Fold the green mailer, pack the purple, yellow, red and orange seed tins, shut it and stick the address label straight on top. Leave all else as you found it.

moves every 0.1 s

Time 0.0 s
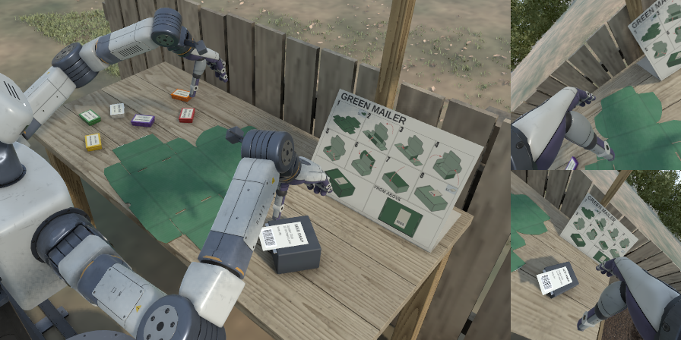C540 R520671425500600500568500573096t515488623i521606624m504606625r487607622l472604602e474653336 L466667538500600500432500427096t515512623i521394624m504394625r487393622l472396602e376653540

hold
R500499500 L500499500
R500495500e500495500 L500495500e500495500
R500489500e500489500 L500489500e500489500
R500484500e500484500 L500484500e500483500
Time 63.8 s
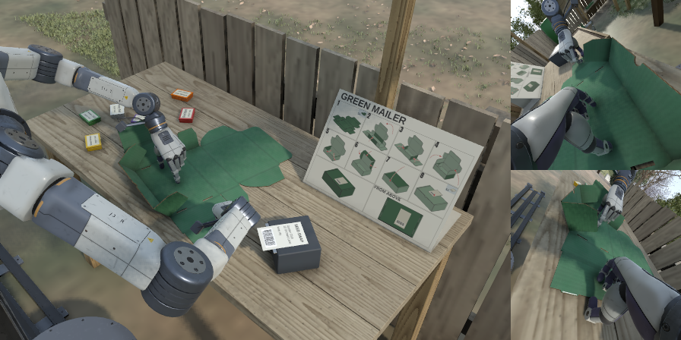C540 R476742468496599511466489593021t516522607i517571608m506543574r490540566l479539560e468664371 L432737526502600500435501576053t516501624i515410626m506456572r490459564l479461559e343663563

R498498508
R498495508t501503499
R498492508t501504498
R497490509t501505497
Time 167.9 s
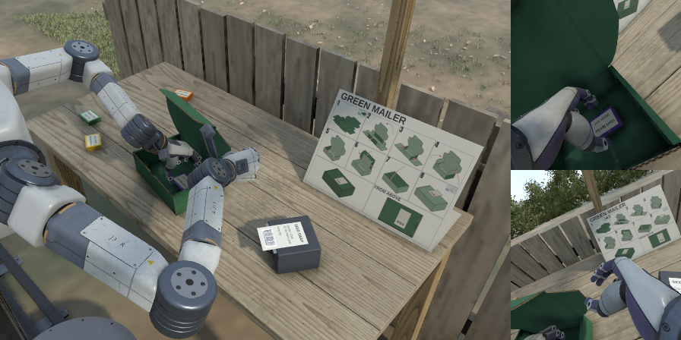C540 R487692490476553581596500528032t515523625i523570625m506570625r490540566l479538559e470666361 L445727515500600500419500441070t515496624i524410625m506410625r490460566l479460559e370658561

L490456508500503500500l500501501e485471513
L479470521500504500500t500501500e468477518
L467487532500504501500e452486521
L461496539500503500500e442490520
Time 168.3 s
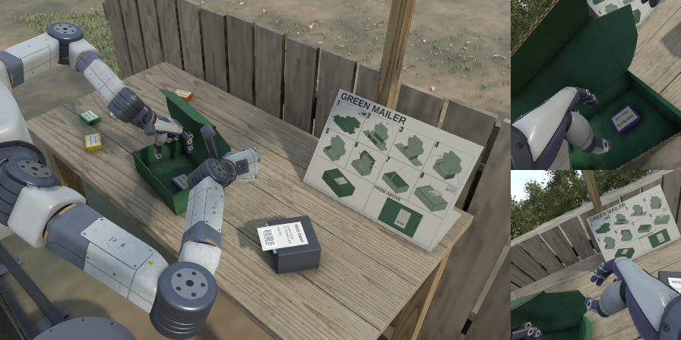C540 R487692489476553581596500528032t515523625i523570625m506570625r490540566l479538559e470666361 L437714523500600500416500446074t515498624i524408625m506409625r490460566l478461560e358648568

L460500539499503500500
L461501538500504500500
L461501537500504501500
L461502538500503501500
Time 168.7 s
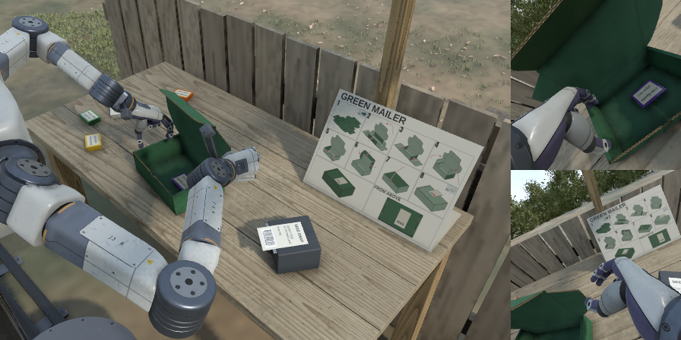C540 R486692490476553581596500528032t515523625i523570625m506570625r490540566l479538559e470665361 L420714539500600500413500450075t515498624i523408625m506409625r490460566l478461560e331646573

L461503539500503500500
L459505537500503500500e440495490
L458506534500503500500e443495486
L455506529500503500500e441497481
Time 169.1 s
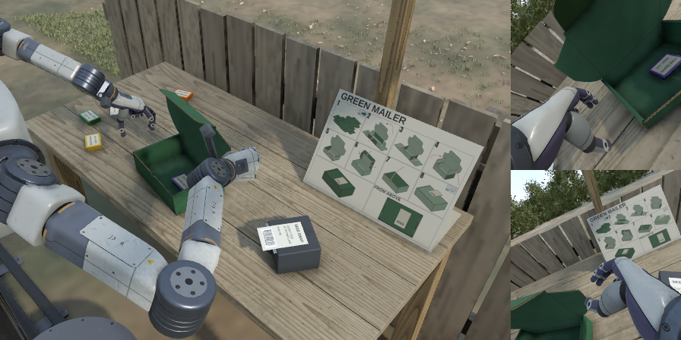C540 R486692490476553581596500528032t515523625i523570625m506570625r490540566l479538559e470665361 L403716555500600500411500454075t515498624i523408625m506409625r490460566l478461560e304644570

L452505523500503500500
L449505517500503500500
L447505513500503500500
L446505512500504500500
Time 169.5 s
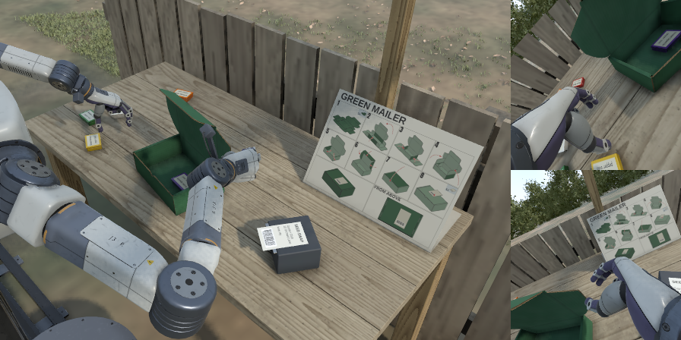C540 R486692490476553581596500528032t515523625i523570625m506570625r490540566l479538559e470665361 L381718564501600500409500458075t515498624i523408625m506409625r490460566l478461560e280644558

L448507511500504501500
L457516509e471497471
L468524507500502500500e483499483
L484518504e493500493
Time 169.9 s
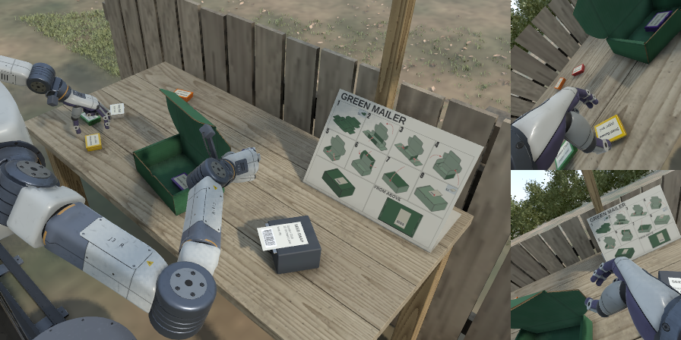C540 R486692489476553581596500528032t515523625i523570625m506570625r490540566l479538559e470666361 L363724567500600500407500462075t515498624i523408625m506409625r490460566l478461560e266643545

L494507502e498500499
Le500500501
hold
L500502500
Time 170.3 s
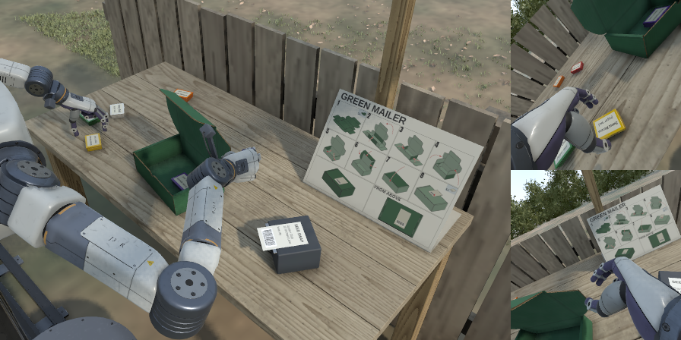C540 R487692490476553581596500528032t515523625i523570625m506570625r490540566l479538559e470666361 L361726568500600500407500463075t515498624i523408625m506409625r490460566l478461560e265642545

L500511499500501500500
L500521498
L500525499
L500523500500501500500
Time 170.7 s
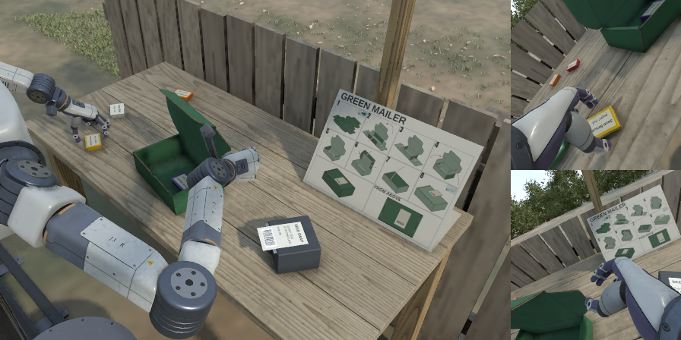C540 R487692490476553581596500528032t515523625i523570625m506570625r490540566l479538559e470666361 L361733567500600500407500464075t515498624i523408625m506409625r490460566l478461560e268643548

L500514500
L500505499
hold
hold
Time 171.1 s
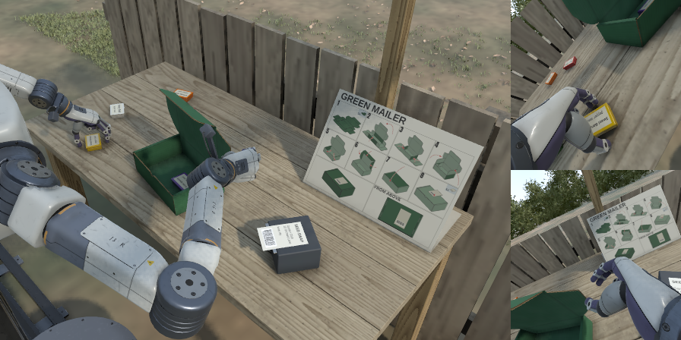C540 R486692490476553581596500528032t515523625i523570625m506570625r490540566l479538559e470666361 L361736567500600500407500464075t515498624i523408625m506409625r490460566l478461560e270644549

Lt500494500i500507500m500506500
Lt500488500i500513500m500512500
Lt500488500i500513500m500512500
Lt500489500i500512500m500512500
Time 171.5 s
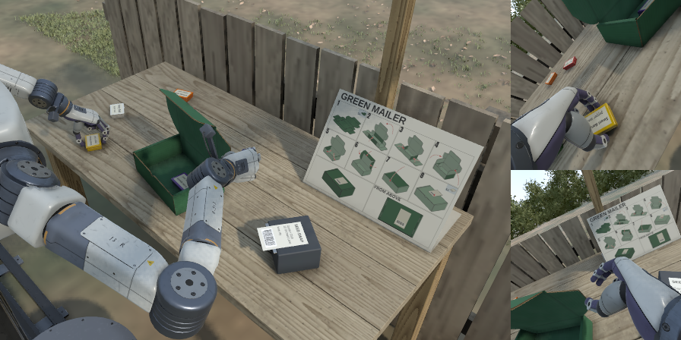C540 R487692490476553581596500528032t515523625i523570625m506570625r490540566l479538559e470666361 L361736567500600500407500464052t515487624i523421625m506420625r490460566l478461560e270644549

Lt500490500i500505500m500505500
Lt500498500i500505500m500505500
Lt500498500i500501500m500501500
Lt501492499i500505500m500505499r500499498l501499498
Lt501483498i499507499m500507498r500500497
Ll501499497
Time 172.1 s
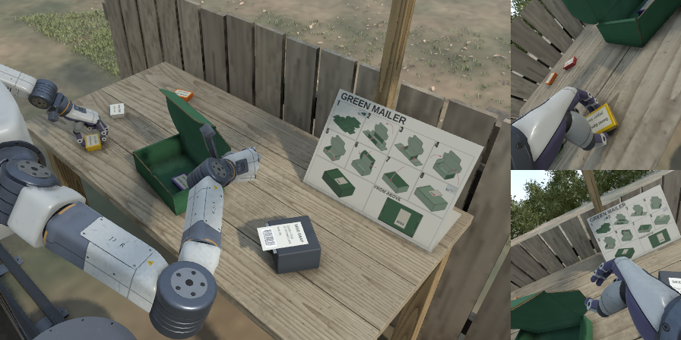C540 R487692490476553581596500528032t515523625i523570625m506570625r490540566l479538559e470666361 L361736567500600500407500464046t515485625i524424626m506424626r490460565l479460558e270644549

Lt501481496i499510498m500510497r500500497
Lr500500497l501500498
Lt501482497r500500497l500500498
Lr500500497l500500498
hold
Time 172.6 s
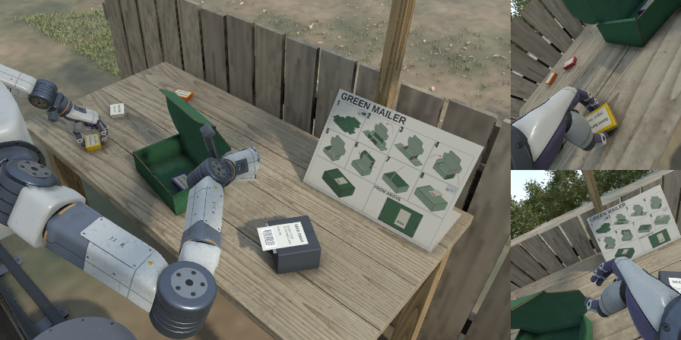C540 R487692490476553581596500528032t515523625i523570625m506570625r490540566l479538559e470666361 L361736567500600500407500464045t515485624i524425625m506424625r490460560l479460555e270644549

L500497500r500499497l500499498
L501480500500498500500
L502462500500496500500e486497484
L508454498500496500500t502481497r500499498l500499498e488500487
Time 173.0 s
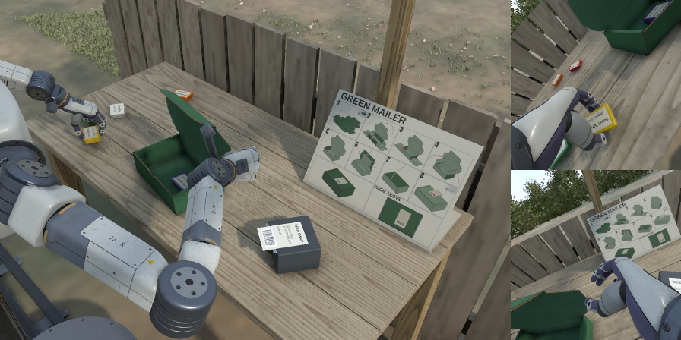C540 R487692490476553581596500528032t515523625i523570625m506570625r490540566l479538559e470666361 L362726567500600500408500461045t515485624i524425625m506424625r490459558l478459553e266643546

L518456496500496500500
L531469494500496501500
L543480492500495500500r500498499
L549488491500495500500
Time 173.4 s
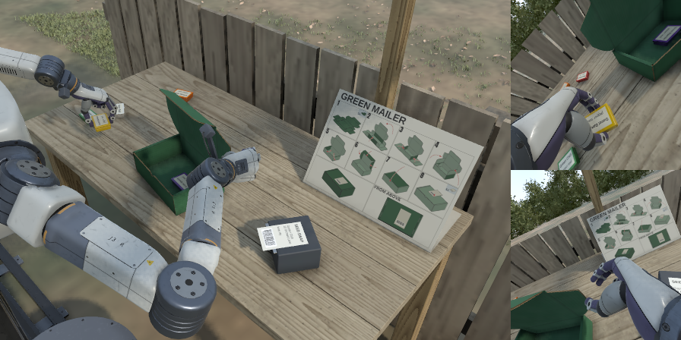C540 R487692490476553581596500528032t515523625i523570625m506570625r490540566l479538559e470666361 L376714564500600500411500455045t515485624i524425625m506424625r490458556l478458551e272644551

L551492490500496500500
L550493488500496500500
L549494486500496500500
L548496481500496500500e558497527
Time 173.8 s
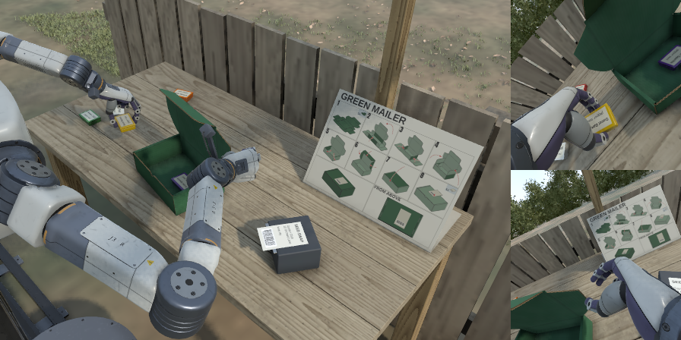C540 R486692490476553581596500528032t515523625i523570625m506570625r490540566l479538559e470666361 L397711559500600500414500450045t515485624i524425625m506424625r490457556l478458551e294644566

L546497475500496499500e561497521
L543498470500496499500
L540499467500496500500
L539500466500496500500
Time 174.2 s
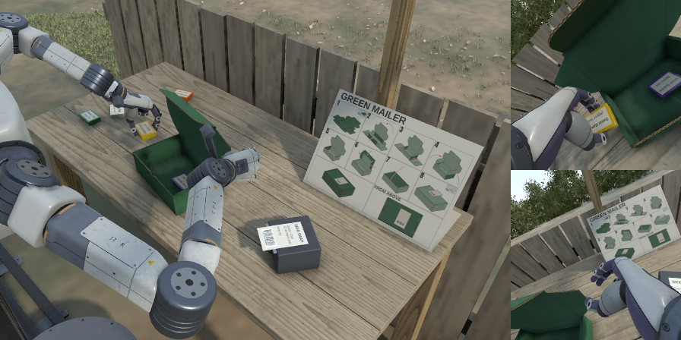C540 R486692490476553581596500528032t515523625i523570625m506570625r490540566l479538559e470666361 L415710546500600500417500445045t515485624i524425625m506424625r490457556l478458551e320644573

L539501466500496500500e564503501
L538504467500496500500e562505496
L535510469500497500500e557507492
L525524478500498500500
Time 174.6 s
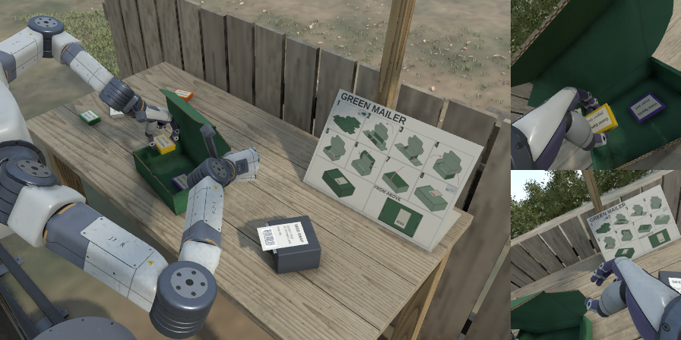C540 R487692490476553581596500528032t515523625i523570625m506570625r490540566l479538559e470666361 L431714532500600500420500440045t515485624i524425625m506424625r490457556l478458551e346646571

L514535488
L505542496
L500541499e506522495
L499534500e504516496
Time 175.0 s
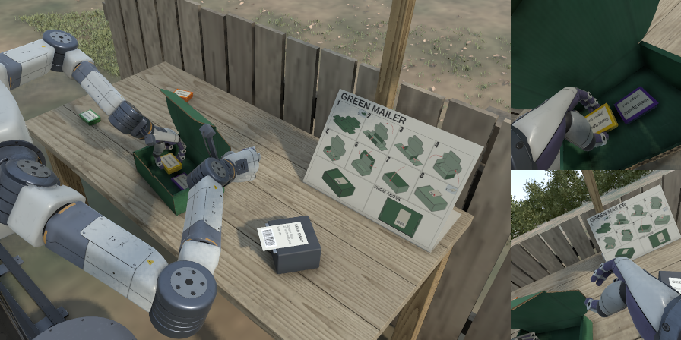C540 R486692490476553581596500528032t515523625i523570625m506570625r490540566l479538559e470666361 L433731530500600500420500440045t515485624i524425625m506425625r490457556l478458551e354656569

L500523500
L500512500
hold
hold
hold
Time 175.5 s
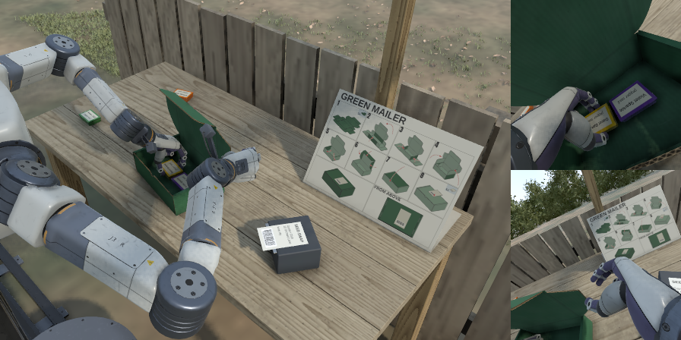C540 R486692490476553581596500528032t515523625i523570625m506570625r490540566l479538559e470666361 L433735530500600500420500440045t515485624i524425625m506425625r490457556l478458551e354659568

L500500500t500490499i500505499m500504499
Lt501500500i500501500m500501500
Lt500502500i500498500m500498500
Lt500504500i500496500m500496500
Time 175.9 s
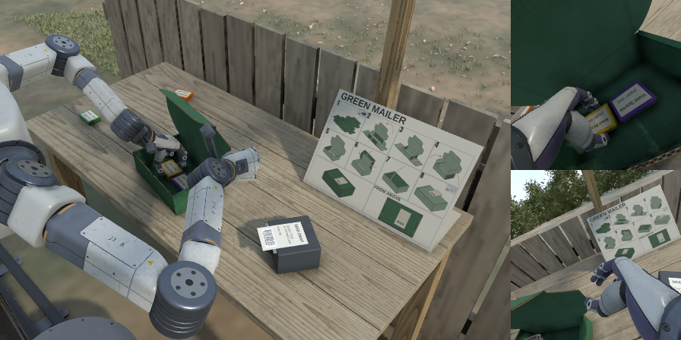C540 R487692490476553581596500528032t515523625i523570625m506570625r490540566l479538559e470666361 L433736530500600500420500440049t516487624i524424625m507423625r490457556l478458551e354659568

Lt500507500i500490500m500491500r500501502l500501501
Lr500503503l500500503
Lt500503500i500495500r500502506l500501503
Lt500499500r500501504l501502506
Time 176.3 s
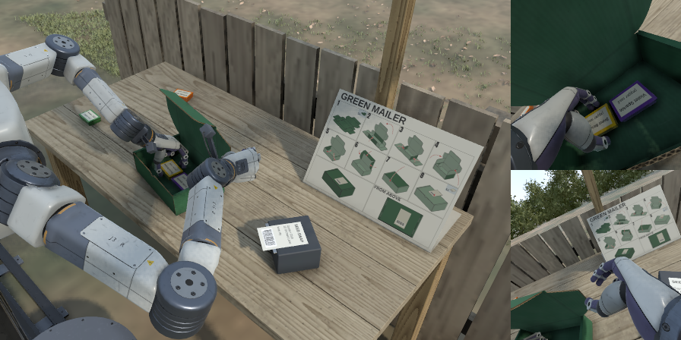C540 R487692490476553581596500528032t515523625i523570625m506570625r490540566l479538559e470666361 L433736530500600500420500440063t515493625i524415625m507415625r490460560l478459554e354659568

Lr500500503
Lr500500502l500500503
Lr500500502l500500502
Lr500500502
Lr500500502
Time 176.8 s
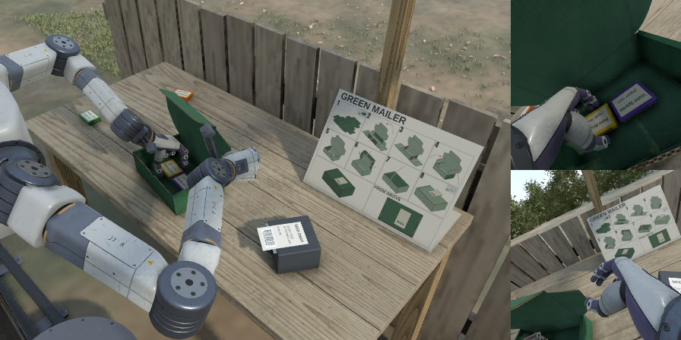C540 R487692490476553581596500528032t515523625i523570625m506570625r490540566l479538559e470666361 L433736530500600500420500440061t516491625i524415625m507415625r490459564l478461559e354659568

L500489500500501500500t500507500i500493500m500493500r500500502
L500469500500504500500
L499454501500506500500r500500501e490472507
L496450502500508500500e486468507
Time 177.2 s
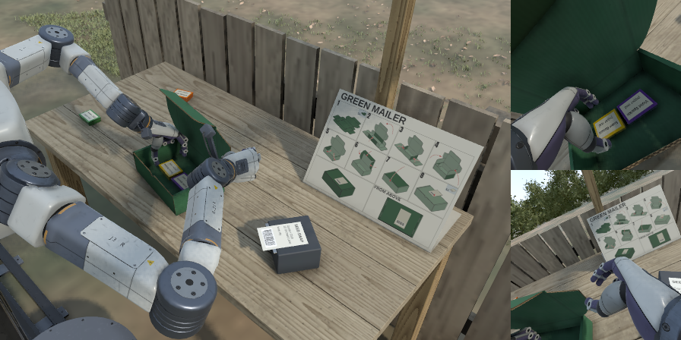C540 R487692490476553581596500528032t515523625i523570625m506570625r490540566l479538559e470666361 L433722530500600500416500445074t515498625i524409625m507408625r490460565l478461559e352652570

L486458506500508500500e474473508
L471470513500508500500e456479509
L459483521500509500500e440486507
L455491526500509500500
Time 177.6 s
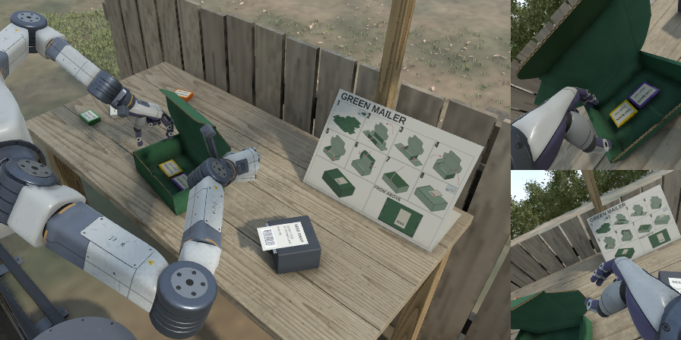C540 R487692490476553581596500528032t515523625i523570625m506570625r490540566l479538559e470665361 L420710537501600500410501456075t515498625i524408625m507408625r490460565l478461559e334643573

L459496533500508500500
L466498541500508501500
L474499547500508501500
L480500550500508500500
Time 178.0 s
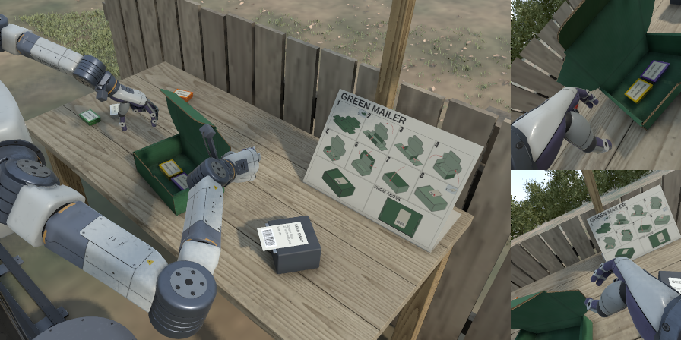C540 R487692490476553581596500528032t515523625i523570625m506570625r490540566l479538559e470665361 L406709555500600500406500467075t515498625i524408625m507408625r490460565l478461559e308642571

L486500553500508500500
L494501553500509500500
Re500501500 L506502551500509500500e506495502
L520503547500509500500
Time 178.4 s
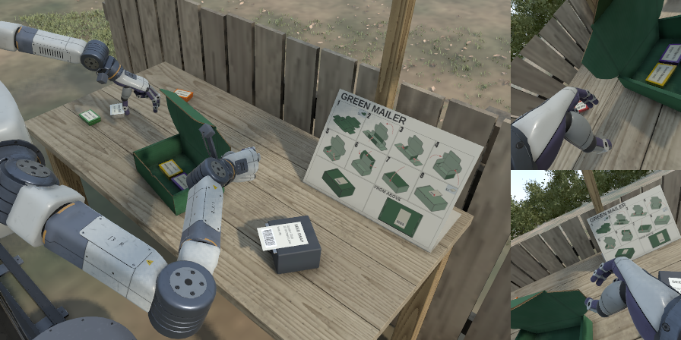C540 R486692490476553581596500528032t515523625i523570625m506570625r490540566l479538559e470666361 L406710577500600499402500479075t515498625i524408625m507408625r490460565l478461559e301641569

L531503544501508500500
L535505541501508500500
L537504540500508500500
L537504540500508500500
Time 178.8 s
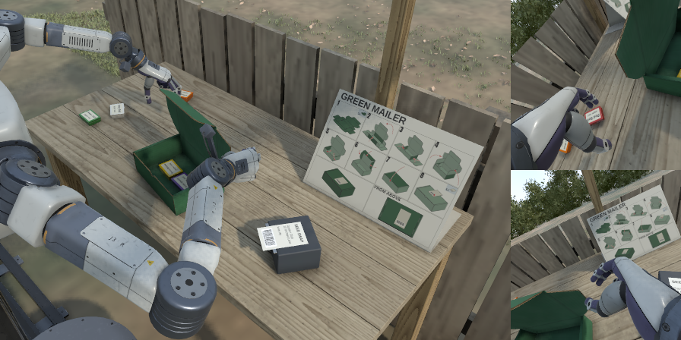C540 R486692490476553581596500528032t515523625i523570625m506570625r490540566l479538559e470666361 L421711594500600499400500491075t515498625i524408625m507408625r490460565l478461559e319641573

L536506538501508500500e550512503
L534511537501507500500e552515499
L528520530501506500500
L517532520
